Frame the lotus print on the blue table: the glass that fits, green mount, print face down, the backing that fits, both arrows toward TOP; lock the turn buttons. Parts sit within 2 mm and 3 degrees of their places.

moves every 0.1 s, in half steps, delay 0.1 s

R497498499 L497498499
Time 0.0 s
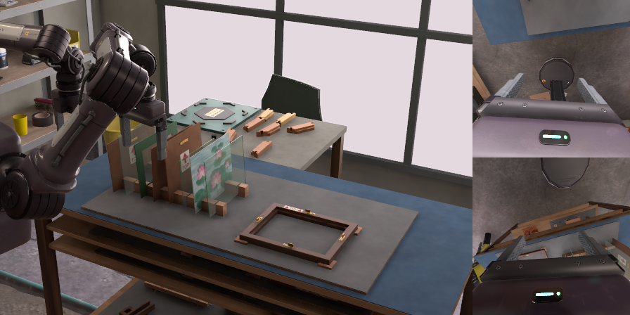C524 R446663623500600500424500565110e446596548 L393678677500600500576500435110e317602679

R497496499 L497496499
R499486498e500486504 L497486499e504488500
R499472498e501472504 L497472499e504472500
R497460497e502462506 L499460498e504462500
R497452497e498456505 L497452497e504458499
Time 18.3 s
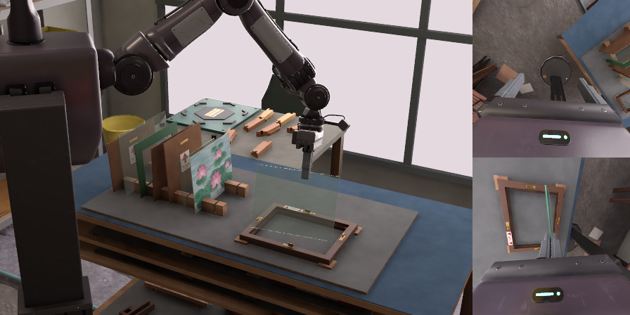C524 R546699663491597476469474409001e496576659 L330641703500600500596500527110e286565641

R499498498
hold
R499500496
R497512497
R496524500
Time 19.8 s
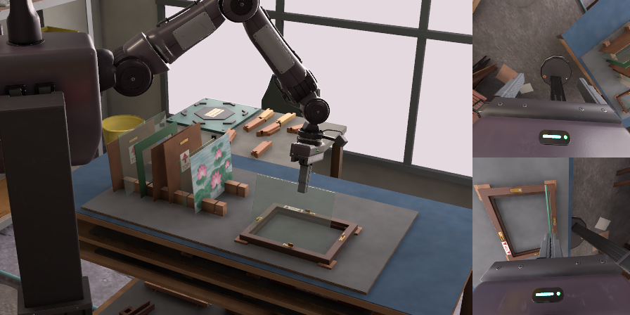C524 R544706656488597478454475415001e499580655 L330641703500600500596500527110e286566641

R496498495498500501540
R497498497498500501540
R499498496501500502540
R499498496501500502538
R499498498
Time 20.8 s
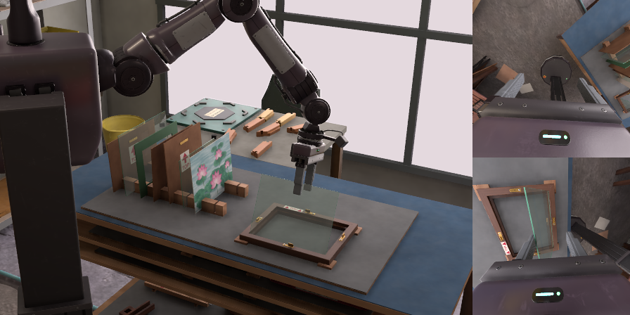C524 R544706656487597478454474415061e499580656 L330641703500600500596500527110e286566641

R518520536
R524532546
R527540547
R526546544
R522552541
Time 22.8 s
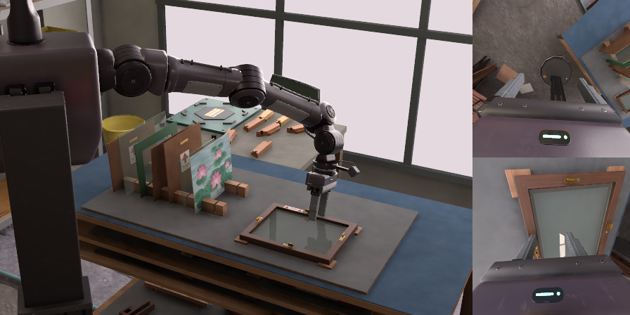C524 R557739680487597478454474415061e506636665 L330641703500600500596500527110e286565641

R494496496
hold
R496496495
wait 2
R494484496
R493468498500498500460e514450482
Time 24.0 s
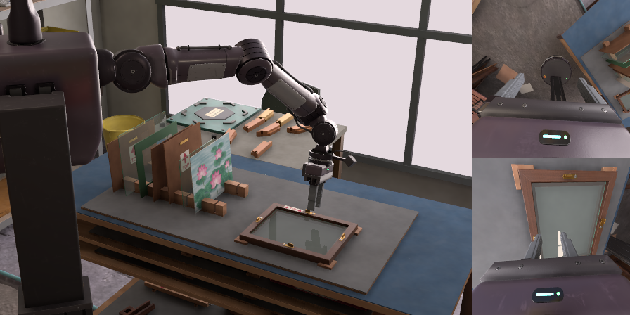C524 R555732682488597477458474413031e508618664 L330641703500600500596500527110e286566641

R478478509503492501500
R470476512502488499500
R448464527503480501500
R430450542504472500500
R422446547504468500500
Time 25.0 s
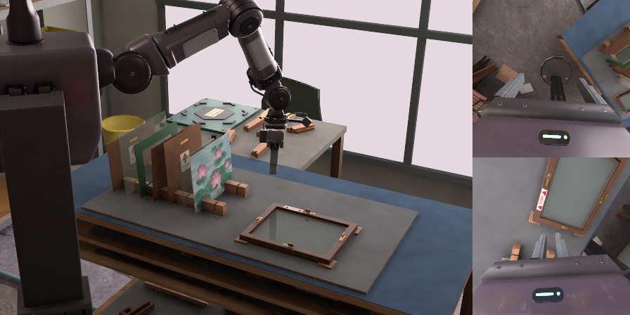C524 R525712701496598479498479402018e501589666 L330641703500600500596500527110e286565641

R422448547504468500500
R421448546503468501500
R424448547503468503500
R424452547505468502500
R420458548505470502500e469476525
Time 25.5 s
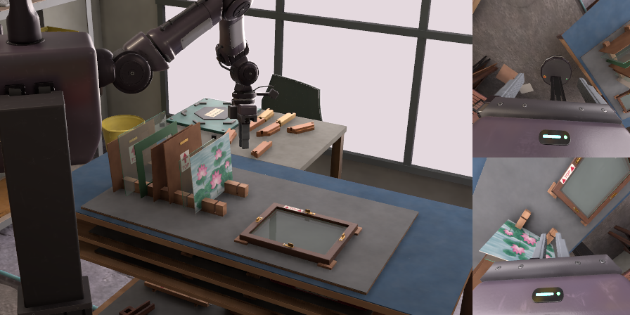C524 R504698715501598483529483406018e495580668 L330641703500600500596500527110e286565641

R416464548503470501500
R412476549503468501500
R410486550505468502500
R410492550505470502500
R409494548505470502500
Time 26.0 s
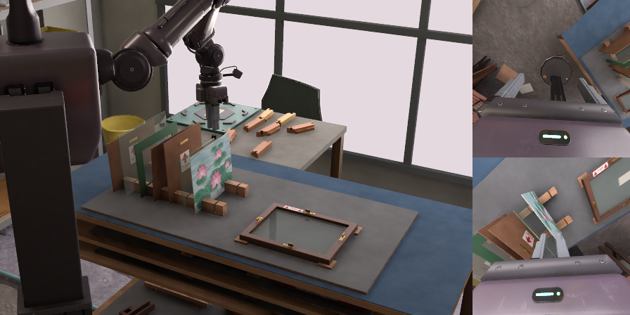C524 R481690729504599487556487418018e486575676 L330641703500600500596500527110e286565641

R409496546505470502500e466512550
R407496549505470502500e475526551
R410496550505470502500e475532551
R411498547505470502500e471534552
R416498543504472500500e459524548
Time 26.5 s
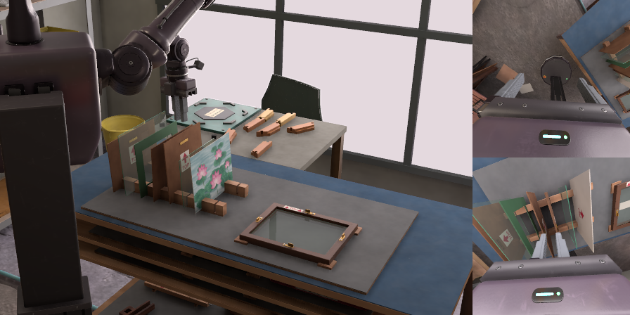C524 R456689743506600493577491437018e478578689 L330641703500600500596500527110e286565641

R432502535503476501500e460520541
R457512521503484501500e476524531
R479514508
R494508500
R499500496501500502500
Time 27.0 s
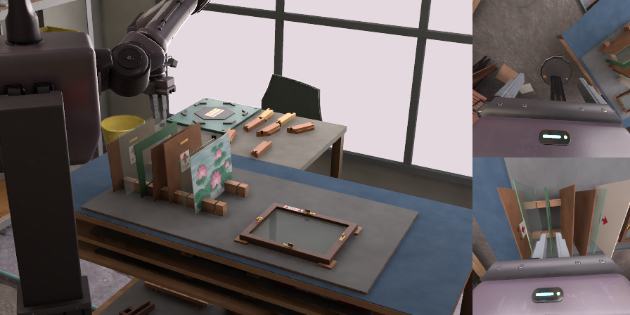C524 R441692752507600496587492452018e471584698 L330641703500600500596500527110e286565641

R500498496
hold
hold
R499514498
R499532498499500498500
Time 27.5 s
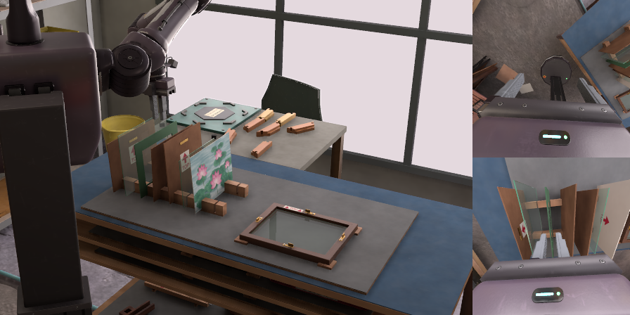C524 R441692752506600496587493452018e471584698 L330641703500600500596500527110e286565641

R499546498
R501550497
R502544495
R502532495
R500514496
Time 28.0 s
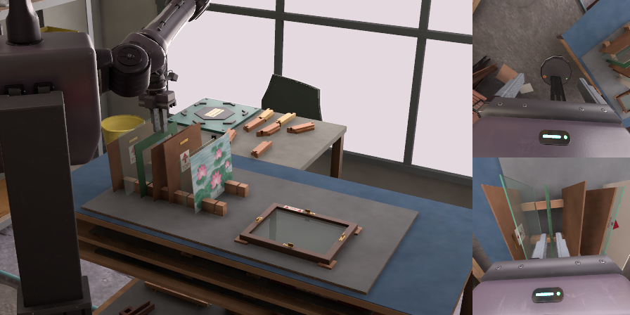C524 R441704752507600495587492452018e469590702 L330641703500600500596500527110e286565641

hold
hold
R499498498502500499482
hold
hold
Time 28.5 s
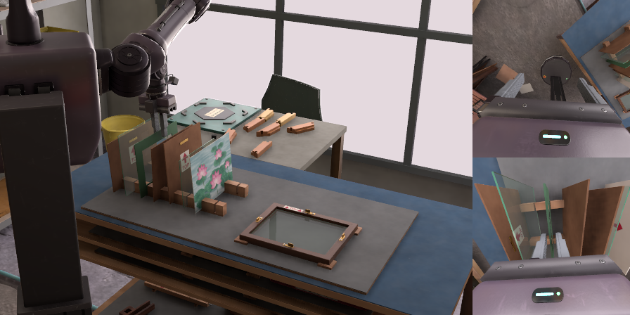C524 R441706751507600496587492452018e469591702 L330641703500600500596500527110e286565641

R499498496
hold
hold
hold
hold
R499478496
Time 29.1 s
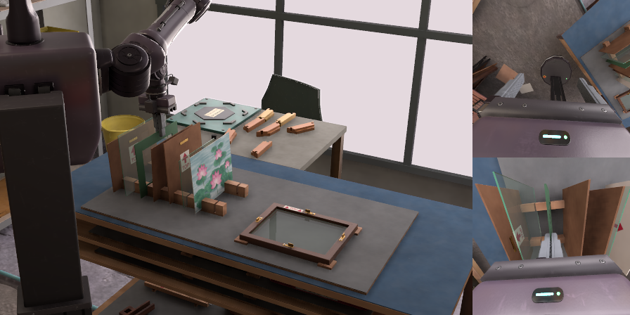C524 R441706752507600497587493452002e469591702 L330641703500600500596500527110e286565641

R497456497
R500430496501500502500
R504410494502500506500
R512396491504500509500
R516392487506500510500e543470449
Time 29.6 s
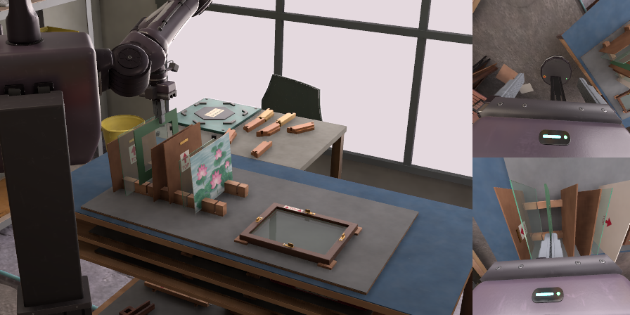C524 R441692751504600497588495452002e473584696 L330641703500600500596500527110e286565641

R516390487506500510500e540476448
R516392487504500511500
R518392485504502511500
R522398481506504510500e520472447
R541422463503512507500e520468434
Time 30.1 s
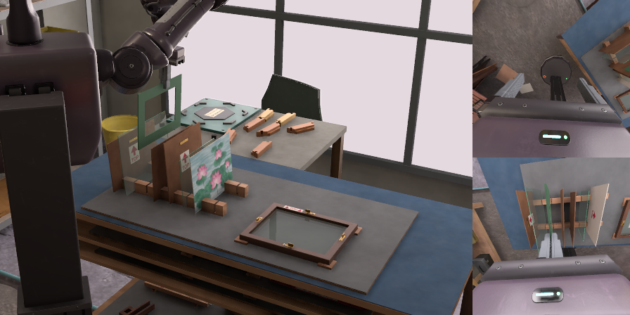C524 R446662748493600503587507452002e485577680 L330641703500600500596500527110e286565641

R561450442498522505500e522472423
R576476430495530504500e527486421
R582490423494534502500e525492422
R582498423494536500500e516488421
R580500424494536500500e508488422
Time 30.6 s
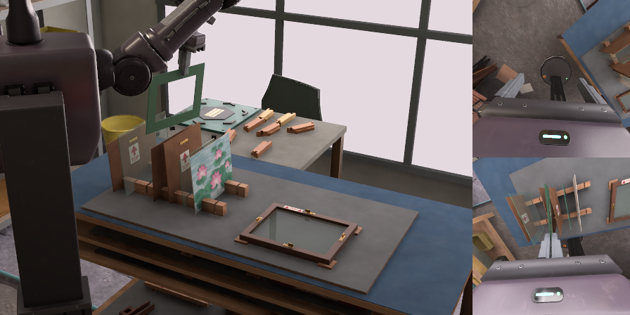C524 R463651734488599504574511434002e493572658 L330641703500600500596500527110e286565641

R577500423494534500500e507496424
R579500422494534500500
R582502423494534500500
R582508423492534501500
R581520426491534499500
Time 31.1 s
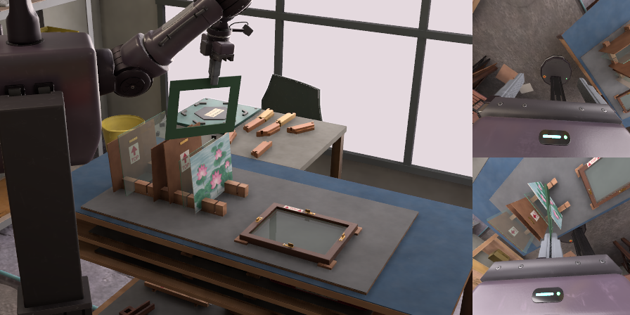C524 R486652713488599502548508413002e496572636 L330641703500600500596500527110e286566641

R578532429490532495500
R575542432487530494500
R574550435487528494500
R572556438487528494500
R570558437487528494500
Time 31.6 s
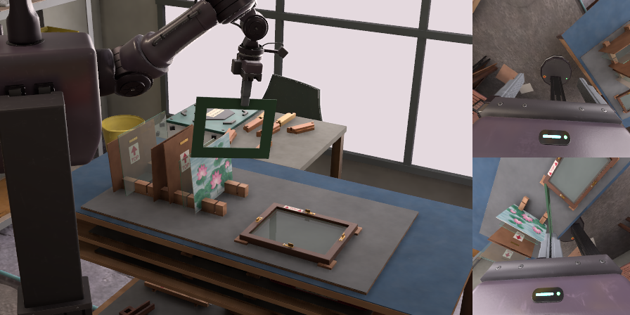C524 R508662695490599496520498402002e496574627 L330641703500600500596500527110e286566641

R570558437487528494500
R570558437487528494500
R568558437485528495500
R568558437484528493500
R569558439486526492500
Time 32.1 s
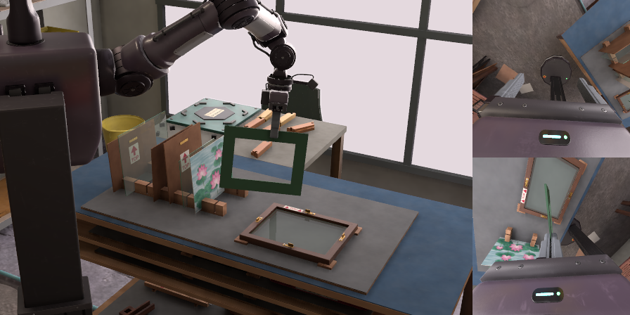C524 R527679678491598485493485401002e499577629 L330641703500600500596500527110e286566641

R567556440487526494500
R557554448490522495500
R542550458492516495500
R523540476497510497500
R508530488499504498500
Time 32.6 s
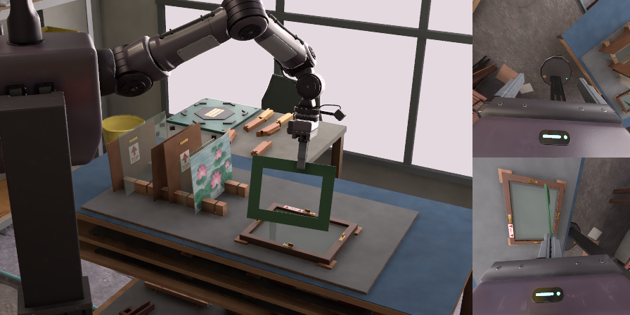C524 R544695664491597476471474408002e504585636 L330641703500600500596500527110e286566641

R500516496
hold
R497498499500500500500
hold
hold
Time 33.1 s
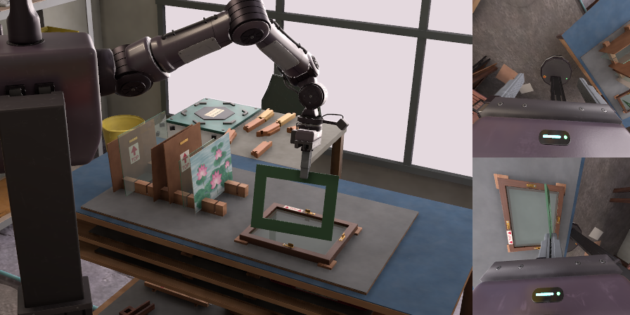C524 R545699663492597476469474409002e506588637 L330641703500600500596500527110e286566641

R499510498
R497522499
R497526499
R498522494500502500500
R496512484500508500500
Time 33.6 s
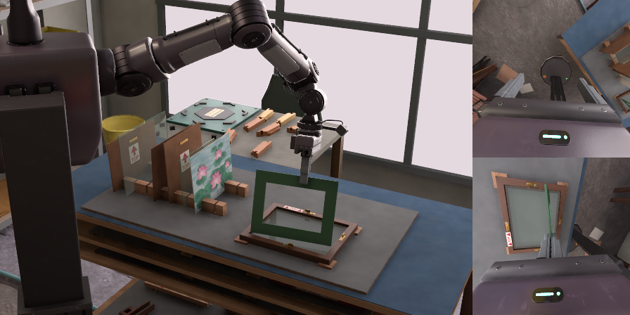C524 R545704663491597475469474409002e507590639 L330641703500600500596500527110e286566641

R492500475500516500500
R490496468500520500500
R490498468500520500500
R492498475500514500500
R494498485500506500540
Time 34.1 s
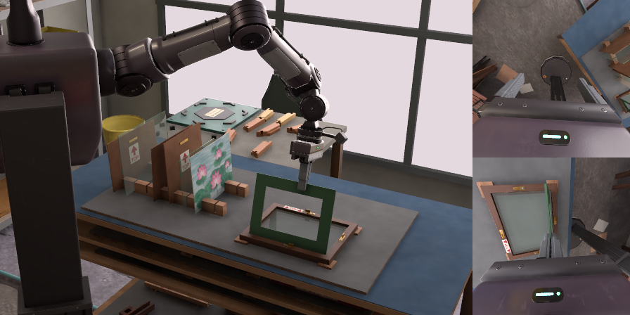C524 R544705657488597477455474415002e506590635 L330641703500600500596500527110e286566641

R496498491500502500540
R498498494500500500540
R498498494498500501540
R496498495498500501540
R497498497500500500540
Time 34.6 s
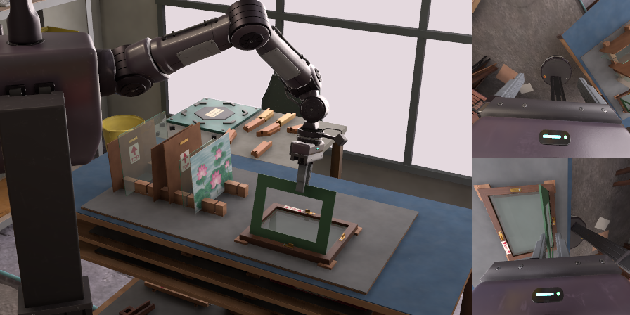C524 R543705656487597477453474415026e506589633 L330641703500600500596500527110e286566641

R499498498500500500527
hold
R500500500
R505504509
R511510522
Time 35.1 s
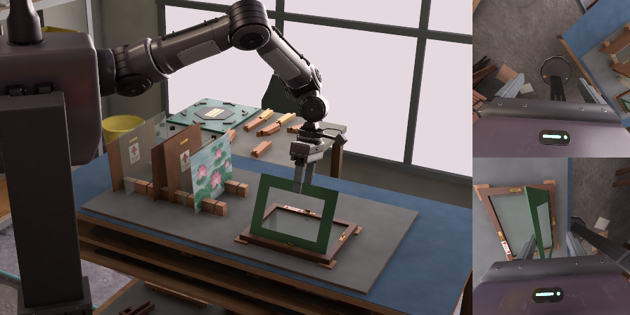C524 R544705656487597477453474415060e506590634 L330641703500600500596500527110e286566641

R518522536
R527532547
R528542549
R524548546
R522552541
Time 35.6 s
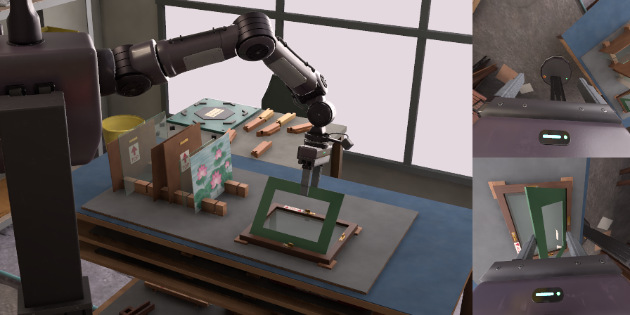C524 R550714668487596477454474415060e510599645 L330641703500600500596500527110e286566641

R520556535
R515562528
R513564523
R509558518
R506548510
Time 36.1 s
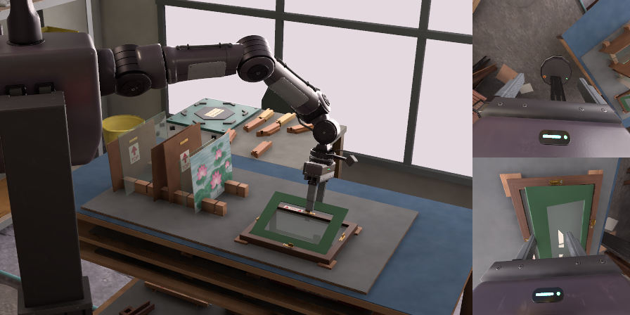C524 R555731677487596477454474415060e510616659 L330641703500600500596500527110e286566641

R501536504
R500524500
R500510500
R500502500
R501498502
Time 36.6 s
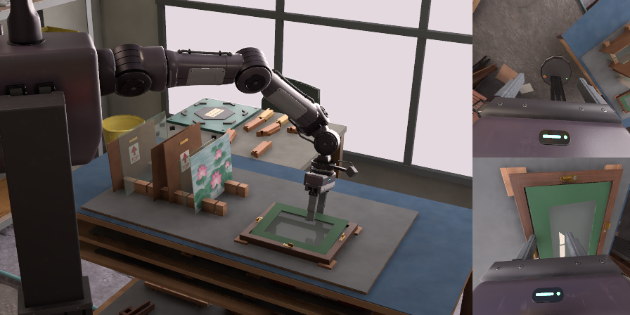C524 R556738679487597477453474415060e508625664 L330641703500600500596500527110e286566641

R501498502
R501498504
R501498504
hold
hold
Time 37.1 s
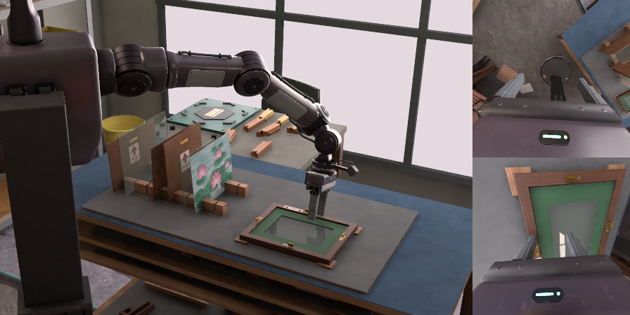C524 R557738681487597477454474415060e507628665 L330641703500600500596500527110e286566641

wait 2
R495480498
R488462502501504497460
R466454513502516495460
R444454526502528495460
R433454532502534493500
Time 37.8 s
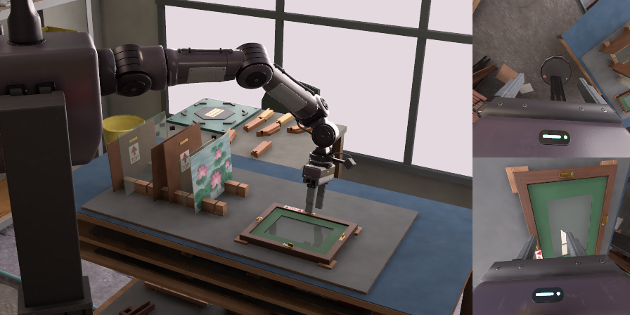C524 R554732682488597479449476418060e509620661 L330641703500600500596500527110e286566641

R432458535503536492500
R432460535503536492471
R434460534502536493500e503480464
R434460534502538493500e503490469
R436462533503538492500
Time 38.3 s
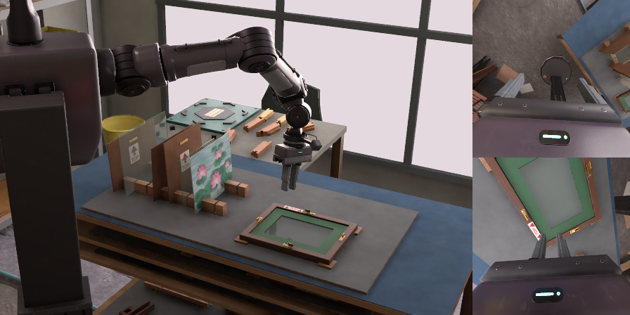C524 R536721692489598485423482439019e511609650 L330641703500600500596500527110e286566641

R435462532503536492500
R435462532502536493500
R436462533501536491500
R436462533503536490500
R436462533503538492500
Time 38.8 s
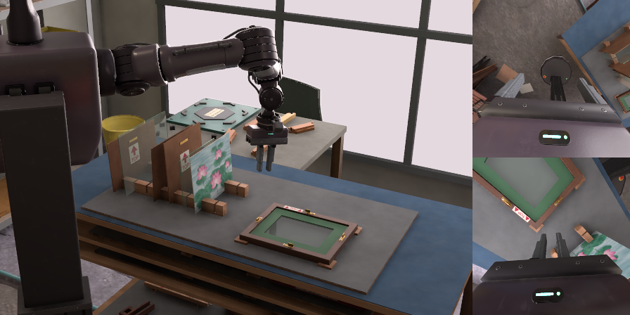C524 R518711702494599490405491469018e511606644 L330641703500600500596500527110e286565641

R436460533503538492500e499498513
R434460534503536492500e497490520
R433460532502536493500e497494527
R433460532502538493500e497500536
R433462532503538490500e495502543
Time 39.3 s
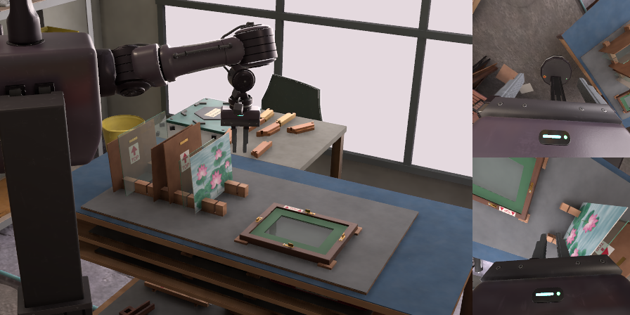C524 R501700712499600494400499504018e511605647 L330641703500600500596500527110e286566641

R435470532503536490500e495512547
R439476530502536493500e494522552
R452484525502530495500e492512546
R464492518502524495500e491500538
R468498512502520495500e491500533
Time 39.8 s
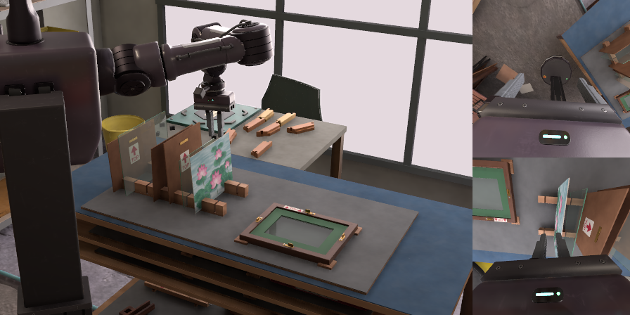C524 R485693721505600496407506536018e509607658 L330641703500600500596500527110e286565641

R476506509503516497500e491510531
R484516504501510497500e497520520
hold
R499502496500502500500
hold
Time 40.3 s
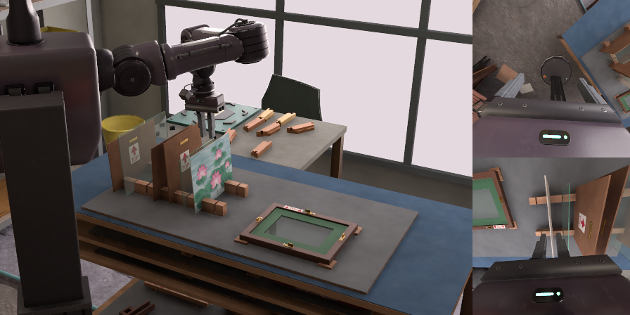C524 R479695724508600496412509548018e508608664 L330641703500600500596500527110e286565641

hold
hold
hold
R500498496
R502506495
R503520492e496490506
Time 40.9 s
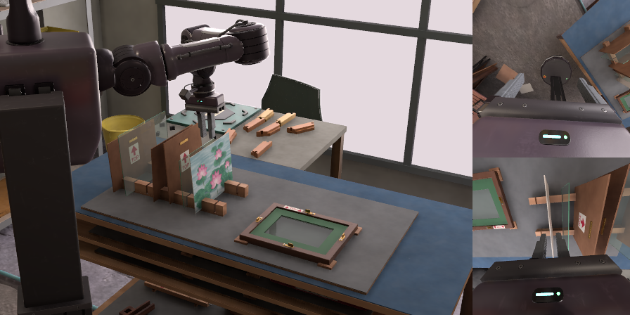C524 R479695724508600496413509548018e508608664 L330641703500600500596500527110e286565641

R503536492e495484508
R503548492e494490513
R502546495e495500515
R502536495e496502512
R502522495e498504507
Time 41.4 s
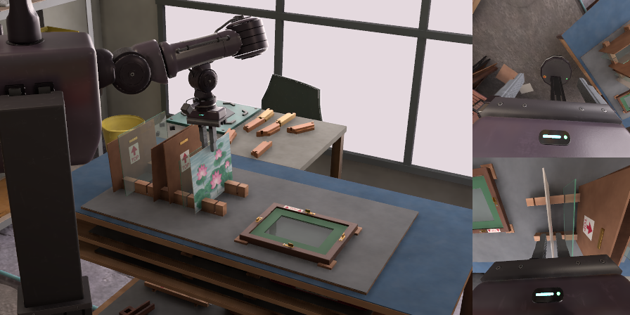C524 R480706723508600495413509548018e506606667 L330641703500600500596500527110e286565641

hold
hold
hold
R498498494502500499482
R500498496
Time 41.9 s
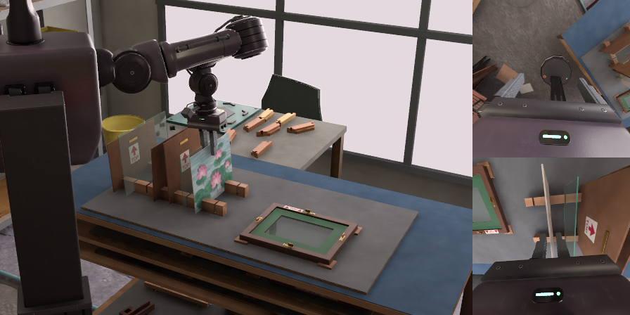C524 R481708723508600496413509548018e506606667 L330641703500600500596500527110e286565641

R500496496500500500500
hold
hold
hold
hold
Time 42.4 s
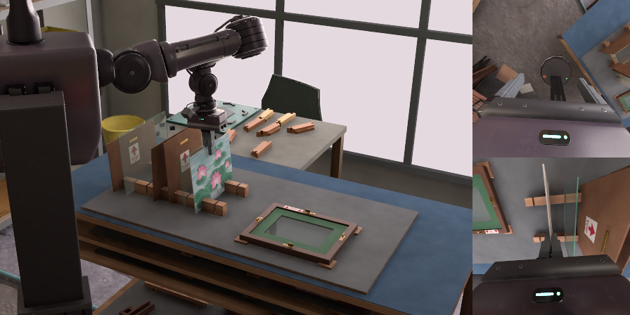C524 R481708723508600496413509548002e506606667 L330641703500600500596500527110e286565641

hold
R499480496
R499460496501500502500
R506450493505498507500
R516450487508498514500
R525454482508496516500
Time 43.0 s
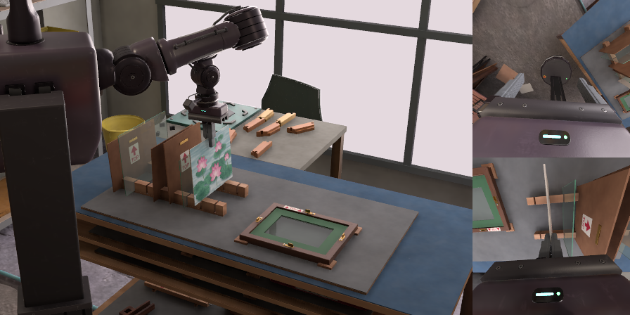C524 R481701723504600498412504547002e506599664 L330641703500600500596500527110e286565641

R530468473508484516500
R532480471508474514500
R527490475505466509500
R520496479503464503500
R518498480501464502500
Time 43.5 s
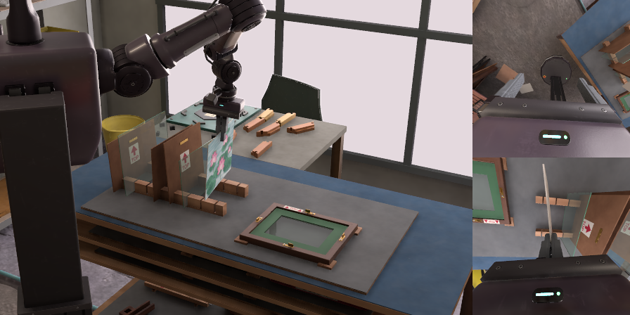C524 R489695716492600503404491527002e503584651 L330641703500600500596500527110e286565641

R518498480500462500500
R517498478502462499500e487480501
R517498476503464501500
R515498477503462501500
R517498478502462499500
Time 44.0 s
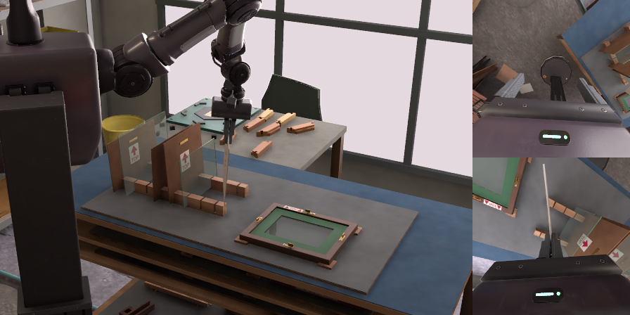C524 R494695711490599501401490492002e500579649 L330641703500600500596500527110e286566641

R518498480500464500500
R518498480501464502500
R517500478503462501500
R518498476502462499500
R523498470500462500500
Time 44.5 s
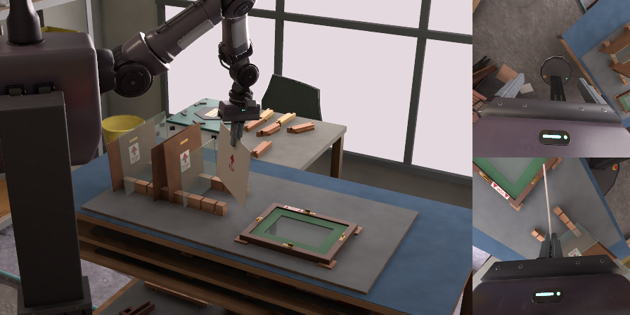C524 R500695706489599499410490458002e498575649 L330641703500600500596500527110e286566641

R530498462499464503500
R541498452497464503500
R553500439496464501500
R564500428494464502500e485484512
R567500418493466503500e486488518
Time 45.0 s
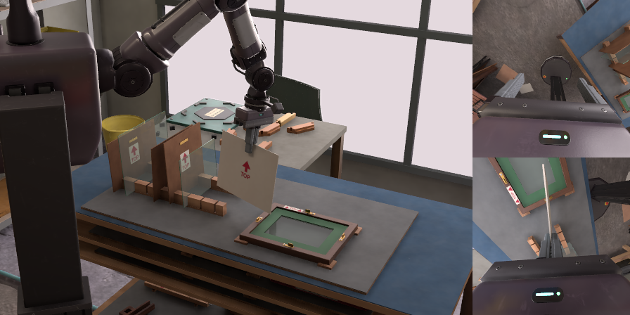C524 R511695694488599493430487430002e495571649 L330641703500600500596500527110e286566641

R572500414491466504500
R572500414491466504500
R573500416490466502500
R570502419490468502500
R561508429493474503500
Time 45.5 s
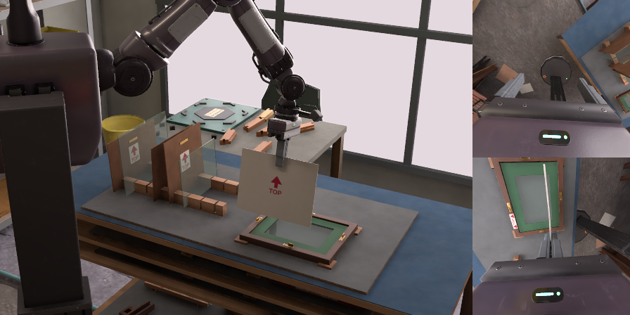C524 R532696672490597480457478413002e492570654 L330641703500600500596500527110e286566641

R546514446496480501500
R524522467497488499500
R509522486
R500512496
R497502499500500500500
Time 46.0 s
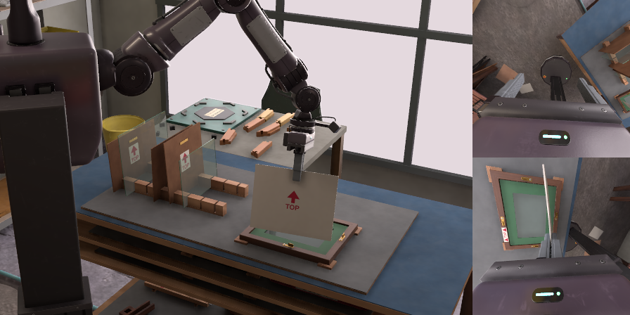C524 R541701662491597476468474409002e495575657 L330641703500600500596500527110e286566641

hold
R499498496
hold
hold
R499510498
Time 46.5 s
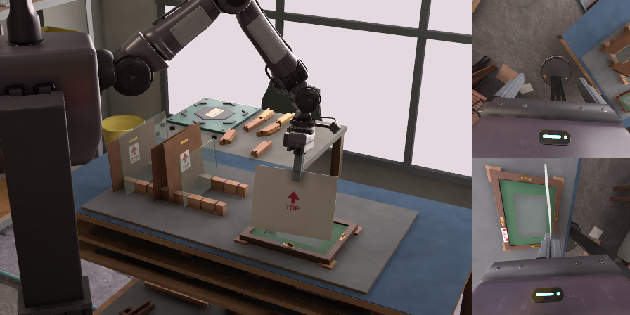C524 R540701662491597476469474409002e496575657 L330641703500600500596500527110e286566641

R497520499
R497522499
R499518496
R497510493500504500500
R496500489500508500500
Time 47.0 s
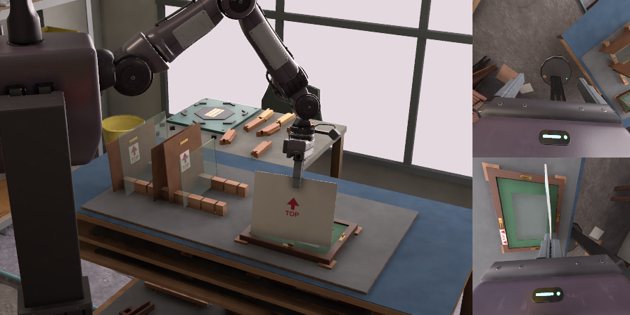C524 R540706662491597475468474409002e498578658 L330641703500600500596500527110e286566641

R494498485500512500500
R493498483502514499500
R495500481502514499500
R495500482500514500500
R493498483500510500500
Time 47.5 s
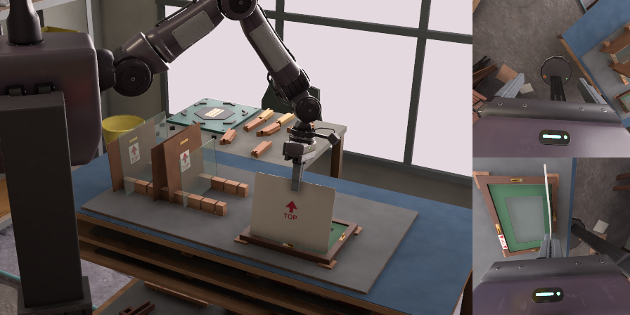C524 R539706658488597477458474413002e498578655 L330641703500600500596500527110e286566641

R494498485500506500500
R494498485
R493498488500502500540
R495498491500500500540
R498498494500500500540
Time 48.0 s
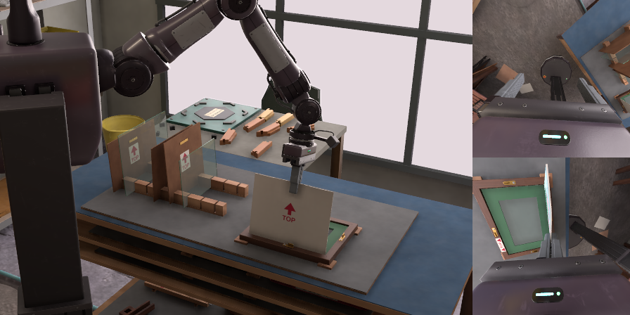C524 R538706655487597478454474415002e499578653 L330641703500600500596500527110e286566641

R499498496500500500540
R499498498500500500540
R499500498500500500540
hold
hold
